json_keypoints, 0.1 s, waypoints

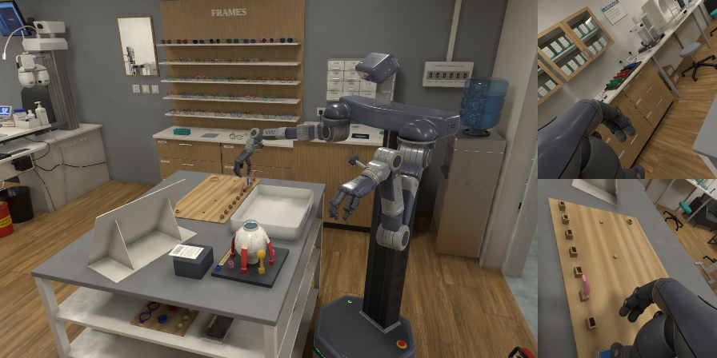R 292 -729 944, -4 7 -100, 100 -6 -4, 34, tips 15 22 125, 23 71 126, 6 71 125, -10 40 66, -21 39 60. L 475 266 1171, 39 1 -92, -92 -10 -39, 39, tips 15 -20 124, 24 -74 125, 6 -73 125, -10 -40 66, -22 -39 59. Base. Camera 1162 981 1688, -48 -79 -38, -85 52 -2
{"right": {"points": [296.6, -738.3, 1063.1, 264.8, -727.6, 944.7, 318.9, -731.0, 942.4], "thumb": [15.0, 21.8, 124.8], "index": [23.5, 70.8, 125.6], "middle": [6.2, 71.4, 125.3], "ring": [-9.5, 39.9, 65.9], "little": [-20.9, 38.8, 59.8]}, "left": {"points": [428.8, 263.9, 1282.0, 448.5, 262.7, 1160.1, 502.3, 268.5, 1182.8], "thumb": [14.8, -19.8, 124.4], "index": [24.3, -73.5, 125.5], "middle": [6.4, -73.4, 125.3], "ring": [-10.0, -40.4, 66.2], "little": [-21.7, -38.8, 59.5]}, "base": [0.0, 0.0, 0.000]}

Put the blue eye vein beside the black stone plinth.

{"right": {"points": [265.7, -745.4, 1057.9, 238.6, -736.0, 938.2, 293.3, -738.9, 938.1], "thumb": [14.9, 22.0, 124.8], "index": [23.5, 70.7, 125.6], "ring": [-9.6, 40.0, 65.3], "little": [-21.5, 38.9, 59.1]}, "left": {"points": [429.1, 264.2, 1282.0, 449.1, 263.0, 1160.2, 502.3, 268.8, 1182.7], "index": [24.3, -73.6, 125.4], "middle": [6.3, -74.0, 125.3], "ring": [-10.0, -40.4, 66.3], "little": [-21.5, -39.3, 59.2]}, "base": [-0.3, -0.6, 0.001]}
